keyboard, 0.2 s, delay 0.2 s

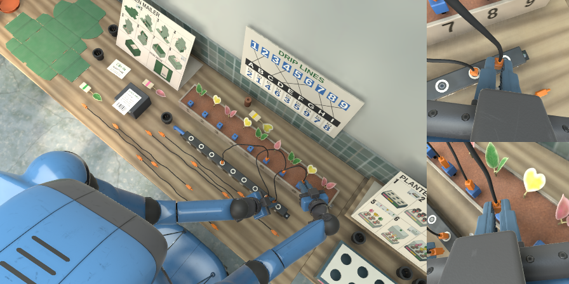R 356 1365 335, -15 62 77, 98 0 19, 11. L 232 1410 273, 65 72 24, 33 2 -94, 11. Base. Camera 1510, 0 94 35, 100 0 0

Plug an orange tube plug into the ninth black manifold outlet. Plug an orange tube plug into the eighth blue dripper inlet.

R> w1 x11 L> d2 f1 x11
